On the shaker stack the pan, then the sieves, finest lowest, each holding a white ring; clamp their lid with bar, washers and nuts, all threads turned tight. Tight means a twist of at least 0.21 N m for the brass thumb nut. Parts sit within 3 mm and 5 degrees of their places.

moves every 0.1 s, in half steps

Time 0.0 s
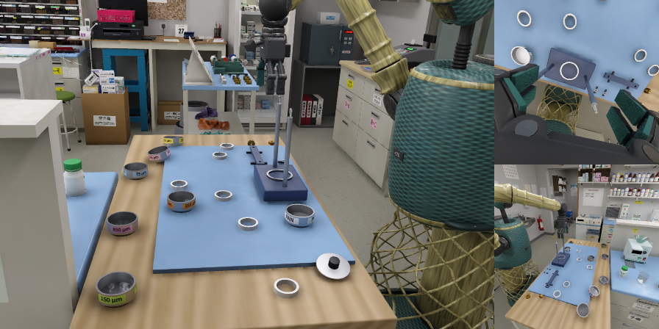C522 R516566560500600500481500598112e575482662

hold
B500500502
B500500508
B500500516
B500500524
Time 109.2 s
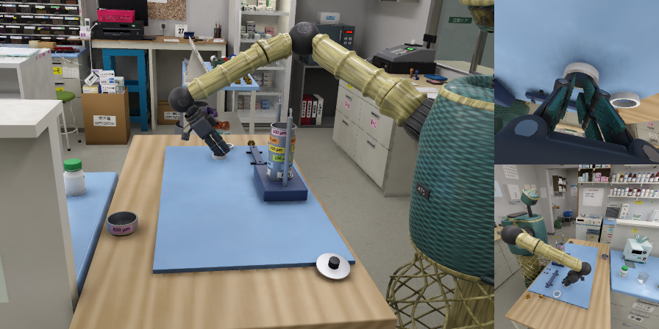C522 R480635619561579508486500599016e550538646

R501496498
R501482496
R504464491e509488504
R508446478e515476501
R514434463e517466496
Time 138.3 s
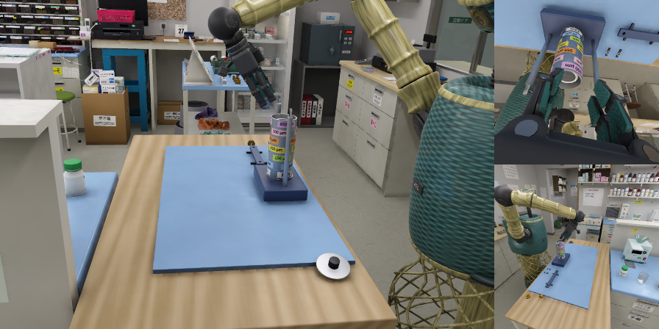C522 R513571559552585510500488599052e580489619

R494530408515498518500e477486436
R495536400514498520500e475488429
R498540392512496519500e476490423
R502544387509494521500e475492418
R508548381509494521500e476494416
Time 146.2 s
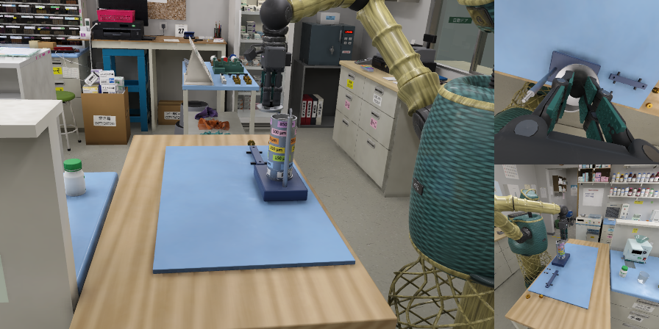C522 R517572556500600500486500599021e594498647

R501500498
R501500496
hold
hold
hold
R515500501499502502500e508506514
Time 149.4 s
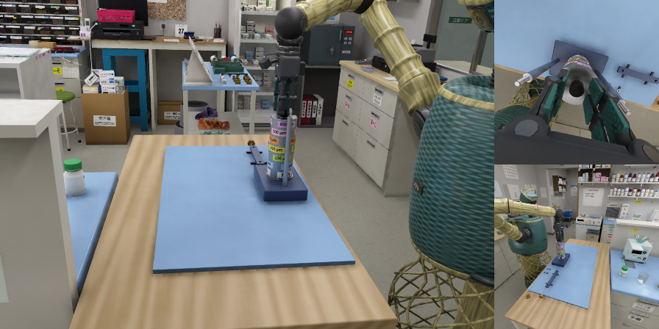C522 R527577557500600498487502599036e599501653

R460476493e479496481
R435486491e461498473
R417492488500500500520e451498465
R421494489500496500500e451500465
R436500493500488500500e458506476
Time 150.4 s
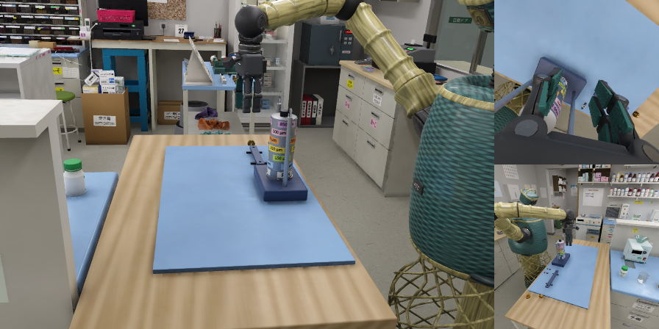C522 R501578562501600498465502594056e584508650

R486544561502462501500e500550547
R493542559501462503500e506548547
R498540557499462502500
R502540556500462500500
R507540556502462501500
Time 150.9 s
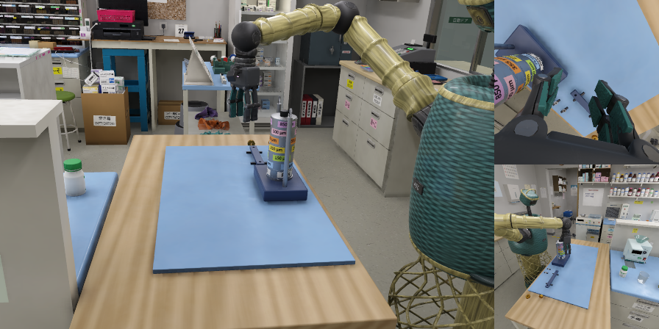C522 R498591580501600498432502573056e586520662

R509540555502462501500
R514538554502462501500e522546544
R516538555502462501500e524548543
R516540553502462501500e527548542
R519540552502462501500
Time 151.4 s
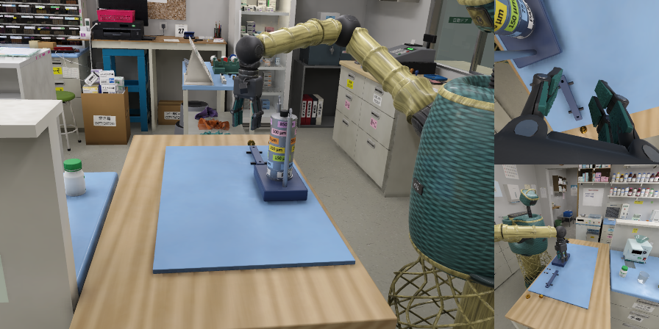C522 R502602595500600499410501544056e592533674

R521540553500462500500
R522540555500462500500
R523542558502462501500
R523546558502464501500
R523550558502464501500
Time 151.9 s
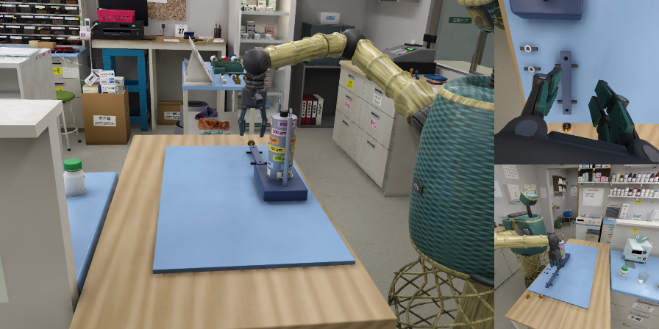C522 R508614610500600500401500510056e602546685

R521554553500464500500e535556532
R518554543500468500500e530554528
R512546530502480501500
R507536515502492501500
R503522503
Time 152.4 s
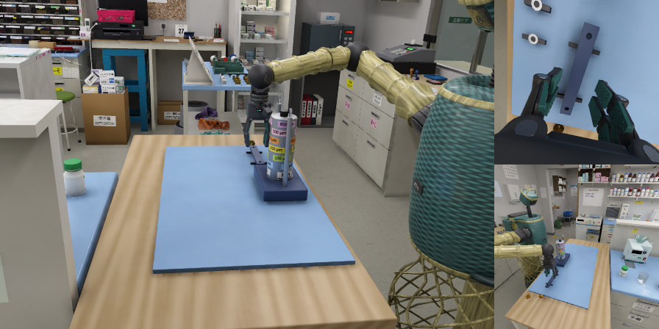C522 R512627621500600500401500487056e609557691

hold
R500500500500500500500
hold
R501498498500500500488
R501506498
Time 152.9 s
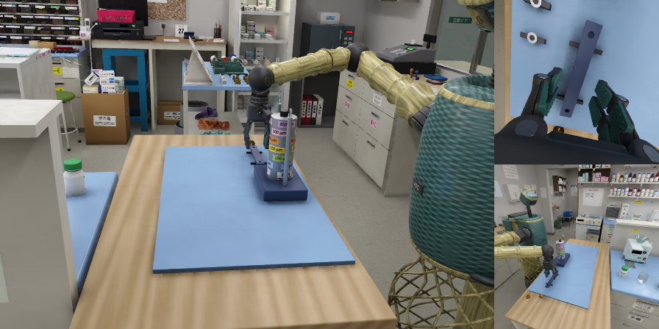C522 R512628621500600500401500487053e609558691

R501518496
R501526496
R501528496500498500500
R501526496
R501520498
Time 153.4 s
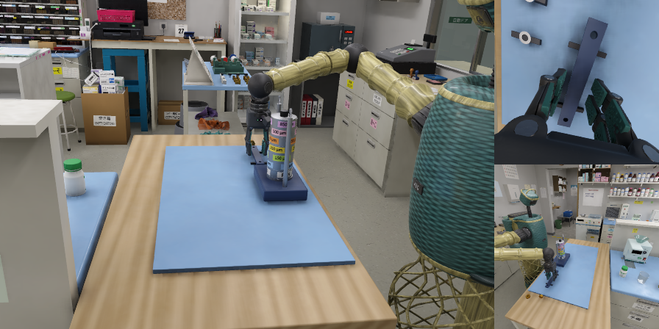C522 R512635620500600500401500486044e608559691

R501510498
R501504498
hold
R500500500500500500471
hold
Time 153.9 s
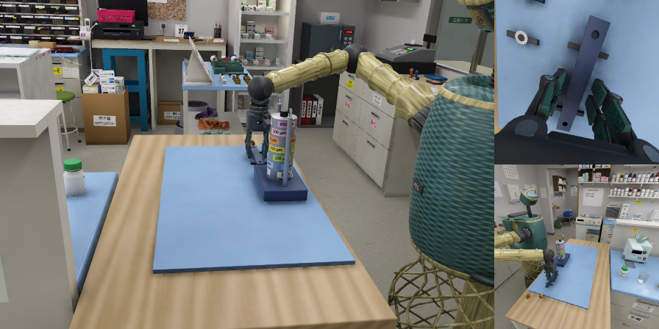C522 R512636620500600500401500486044e608559691

hold
R501498498
hold
hold
R501494498
R501478498
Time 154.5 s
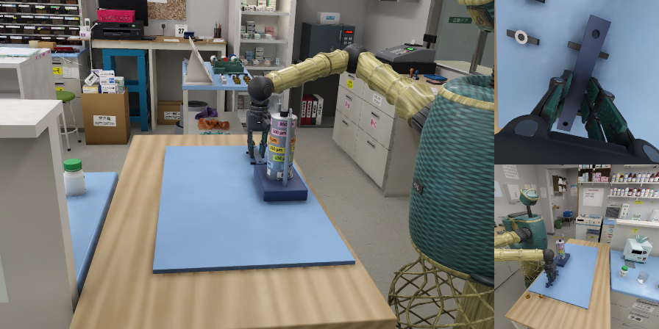C522 R512636620500600500401500486025e608559691

R500458496
R499436491e501486496
R497418484e496478492
R495402473e490462486
R493398463e482450478
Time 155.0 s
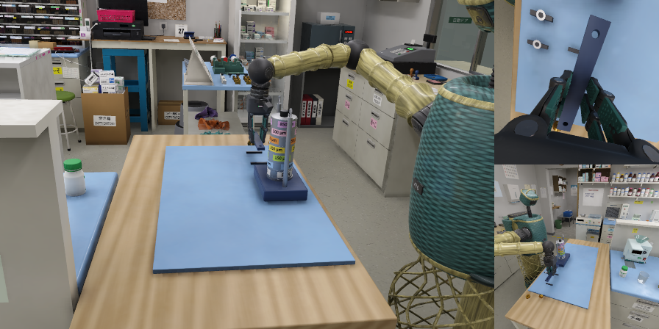C522 R511618617500600499401500486025e608553690

R491396456e478444473
R488400453e475440469
R489402449e473438464
R488402446e474440462
R489404443e474440460
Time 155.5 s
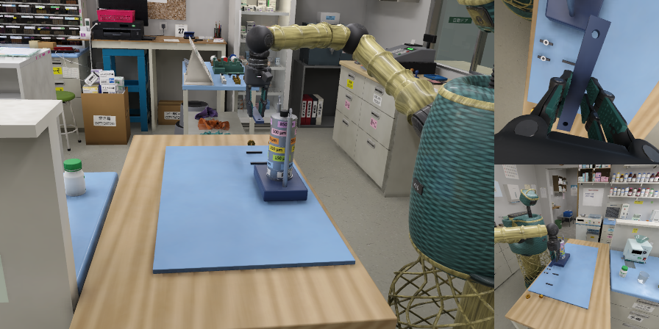C522 R508591605500600500401500486025e601538681

R490406441e475440459
R497414433e476442457
R507424424e478444456
R519438411e479446454
R530454404e481450454
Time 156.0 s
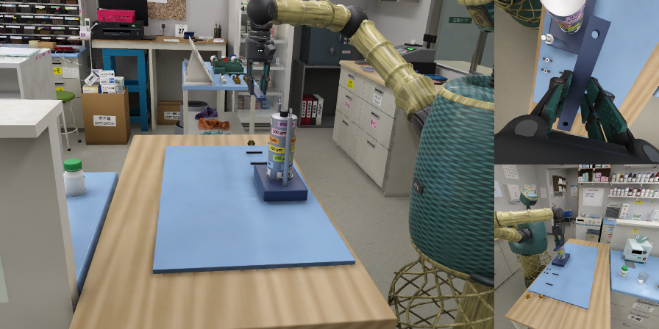C522 R509570586500600500401500486025e595522669

R537472401e482456457
R542486405e483460459
R540496417e486466465
R535498430e488474470
R525500450
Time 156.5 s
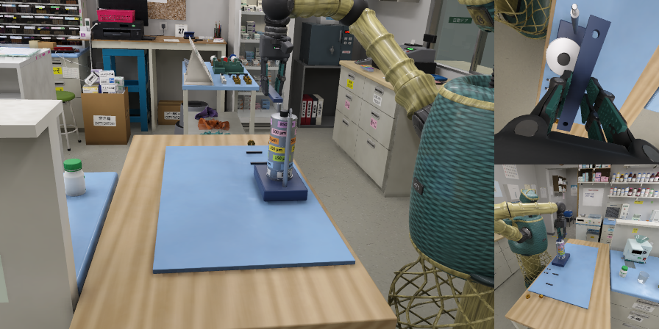C522 R519566562500600500401500486025e591511659

R516500468
R507500486
hold
hold
hold
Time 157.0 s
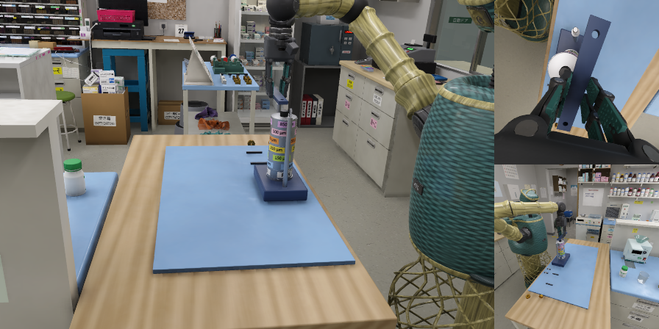C522 R521566558500600500401500486025e590510657

R503500499
R519502501
R533508502
R533514502
R523518502
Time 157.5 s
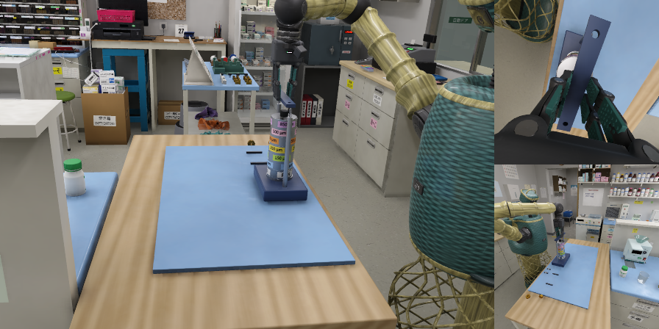C522 R527569558500600500401500486025e593510659

R509516499
R503514499
R501514498
R501518498
R500518500e492512505
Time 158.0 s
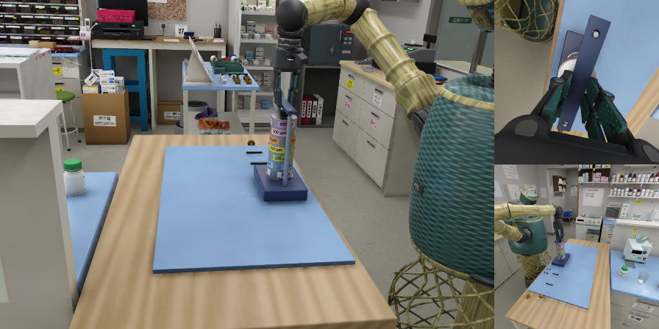C522 R528573558500600500401500486025e593511660

R500516500
R500512500
R501508498
hold
hold
hold
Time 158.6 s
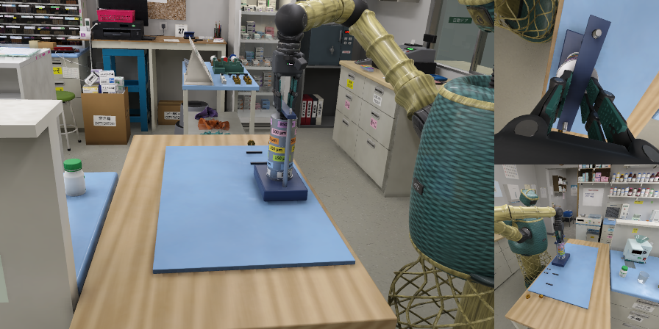C522 R528576558500600500401500486025e592513660

R500502500500500500514
hold
hold
hold
R501488498
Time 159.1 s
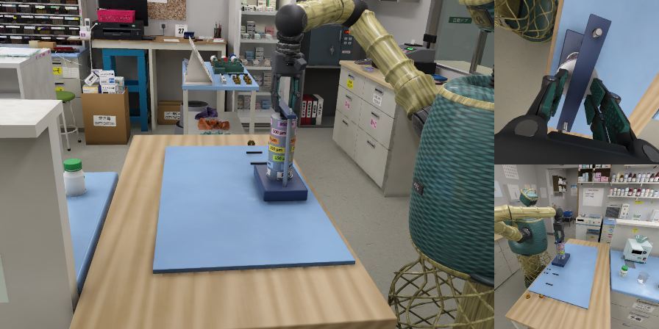C522 R528576559500600500401500486040e592513661

R501472498
R501460503
R504456512
R509458533500492500492
R514460559500480500500
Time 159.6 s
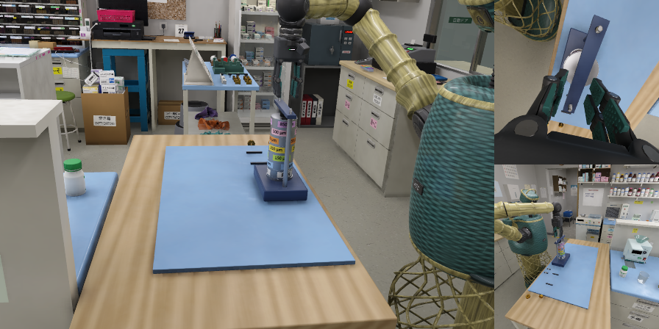C522 R529565563500600500402500482033e596512662

R520464578500470500500e537544555
R521464585500466500500e538552557
R520468582502464501500e539550551
R521472581503462499500
R521486576503464499500
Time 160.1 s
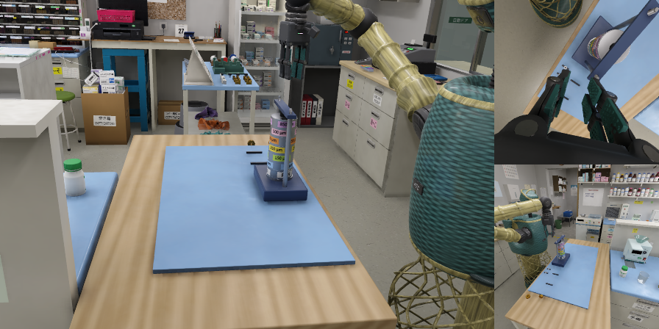C522 R534557586500600499413500451032e607525676

R516504570503466499500
R514526559503466499500
R511546545502466501500
R508562529500466500500
R504572517500466500500
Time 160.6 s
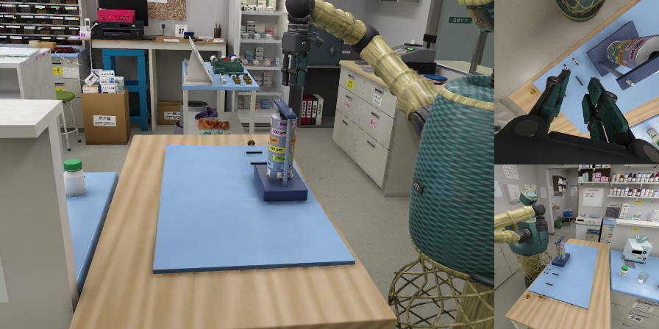C522 R537568598500600499432499426032e613539686

R500576506503464499500
R500578500503464499500e494542515
R501578498500464500500
R500578500499464502500
R500578500500462500500
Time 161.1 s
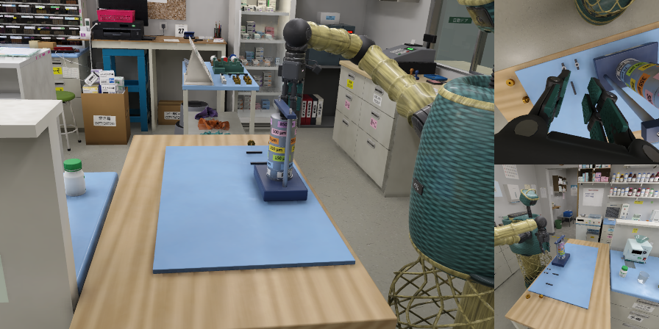C522 R537589599500600500461500408032e613550690

R501578498500462500500
R499582497500464500500
R500586500500464500500
R500588500499464502500
R501592498499464502500
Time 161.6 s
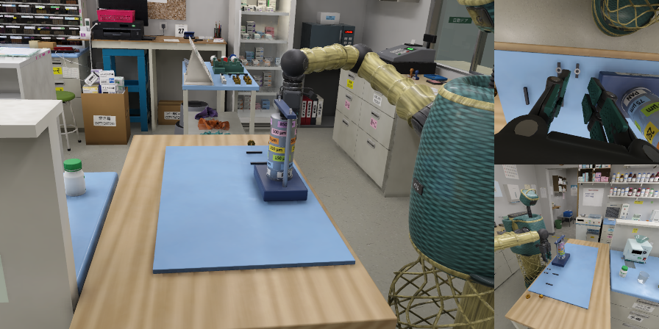C522 R537613599500600500495500400032e613559693

R501586498500468500500e495534507
R501578498502472501500
R500562500501480503500
R500542500499490502500
R501524498
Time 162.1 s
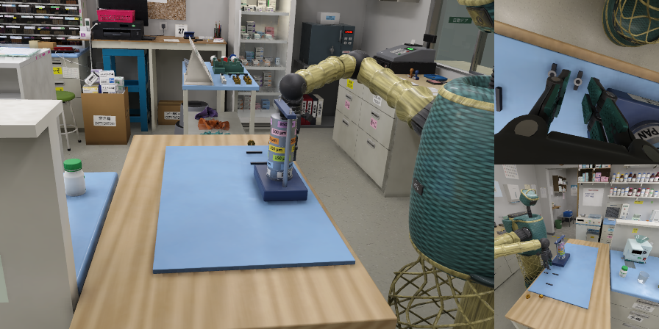C522 R538630599500600500514500401032e611565694

R501510498
hold
hold
hold
R501508498500500500491
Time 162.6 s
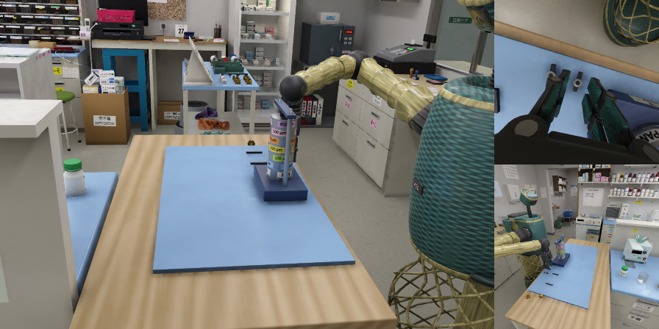C522 R537631599500600500514500401032e612566694

R501518496
R501524496
R501524496
R503520499
R500512500
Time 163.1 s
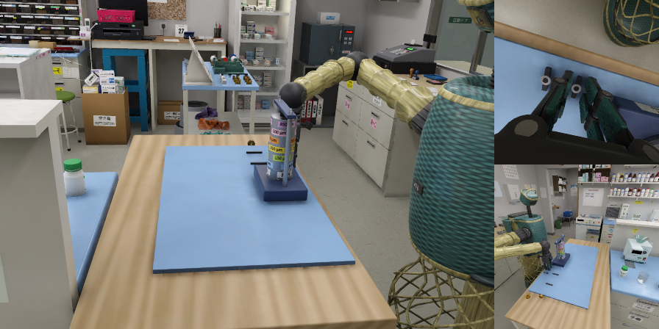C522 R538637599500600500514500401023e611567694

R500506500
hold
R501500498
R501500498500500500485
hold
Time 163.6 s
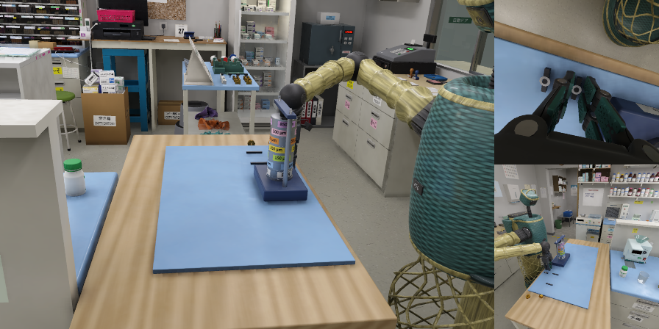C522 R538637599500600500514500401011e611567694

hold
hold
R500496500
R500482500500500500496
R501462498
R501440498
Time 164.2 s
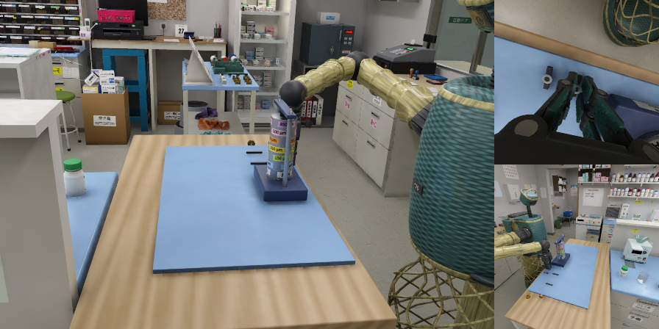C522 R538633599500600500514500401011e611566694

R501424498
R501408498e503478497
R501398498e500474494
R501394498e500470494
R499392497
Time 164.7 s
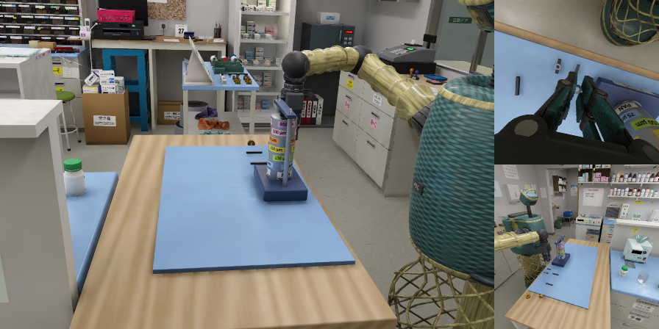C522 R538609599500600500514500401011e613560693

R501392498
R500394496
R497398486
R493404472
R489418449
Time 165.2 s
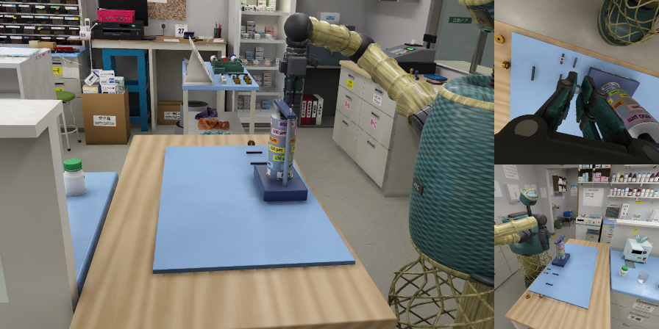C522 R537581596500600500514500401011e611547688

R486432429e453430455
R484452423e451438454
R486470430e458450459
R489482449
R493490467
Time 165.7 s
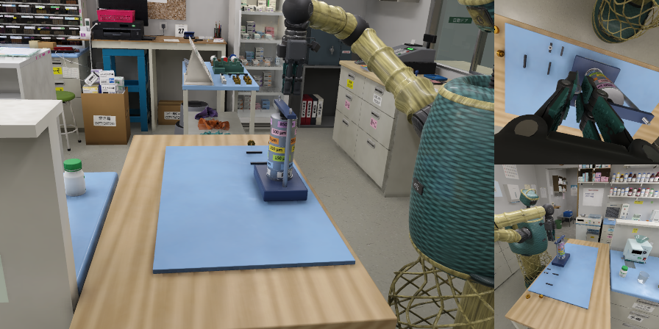C522 R534569579500600501514501401011e600531677

R497496484
hold
hold
hold
hold
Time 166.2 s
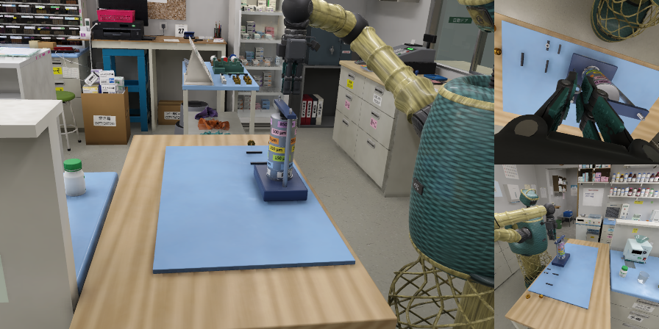C522 R533568577500600500514500401011e599530676

R489500496
R474500495
R466504494
R466504494
R478508496
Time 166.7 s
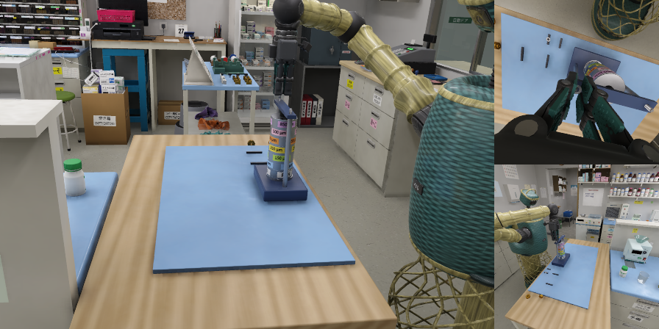C522 R526569576500600500514500401011e595528673

R488510498
R496510499
R499508497
R501510498
R500510500
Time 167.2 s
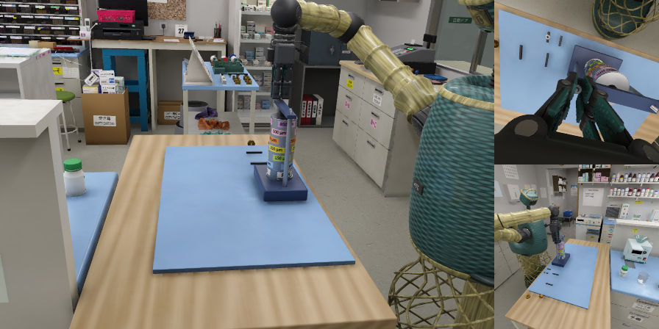C522 R525572576500600500514500401011e594529673

R500510500
R501508498
R501506498
R501504498
hold
hold
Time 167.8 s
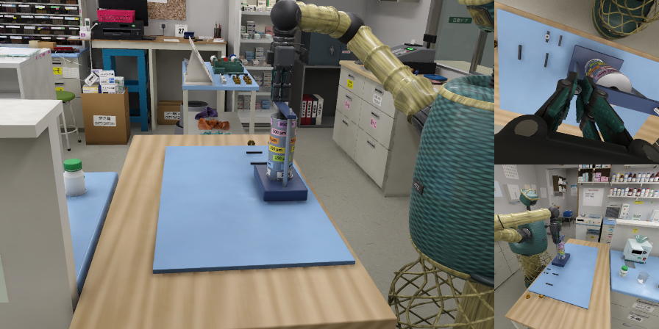C522 R525574576500600500514500401011e594529673

R500500500500500500513
R500496500
R501482498
R501468498
R502462505
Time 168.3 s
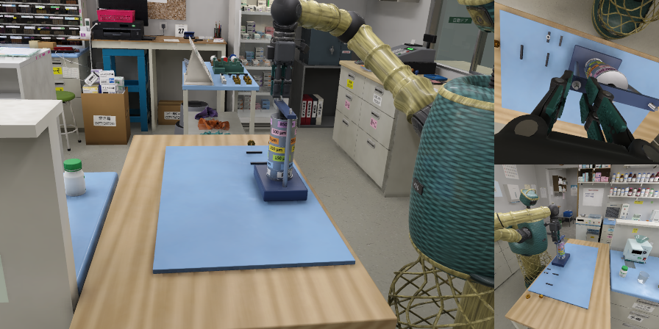C522 R525569576500600500514500401024e595528673

R505466515500500500508
R513478535e520518520
R518492556
R521512570
R521530574
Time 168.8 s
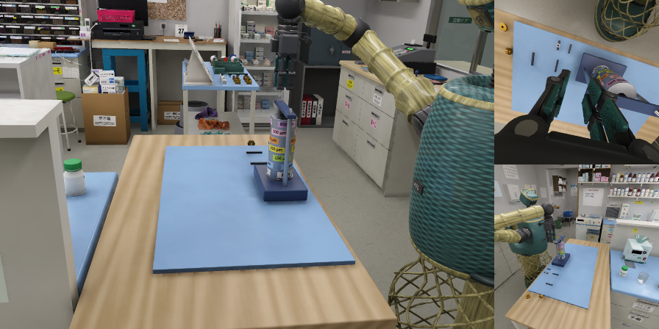C522 R529567589500600500514500401032e602534679

R520556567
R517576558
R513588545
R510592536
R510596529e522566527
